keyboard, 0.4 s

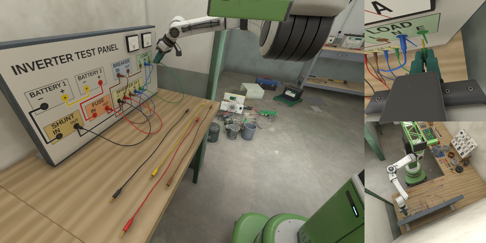R -135 265 989, -52 82 23, 40 0 92, 10. Base. Camera 518, 3 57 82, 100 -5 0

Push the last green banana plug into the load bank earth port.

> a4 f4 w3 x10
